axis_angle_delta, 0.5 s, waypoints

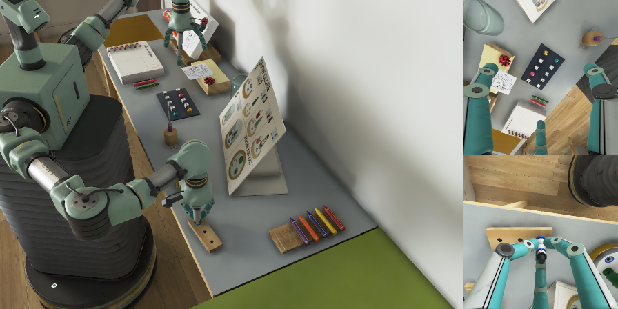R 530 -251 41, 0 0 -100, -14 99 0, 9, tips 0 -12 146, 12 6 147, -11 6 146. L 402 327 255, 0 0 -100, 0 -100 0, 142, tips 0 82 147, 71 -41 147, -71 -41 147. Base. Camera 661 -970 959, -4 73 -68, 100 8 3

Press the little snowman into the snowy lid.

right position: 0.0 0.0 0.0; rotation: 0.09 -0.10 -0.99 0.5; gripper: 0.0; thumb: 0.0 1.1 -0.5; index: -1.4 -0.8 -0.8; middle: 1.3 -0.7 -0.8
left position: 0.0 0.0 0.0
base: 0.0 0.0 0.0
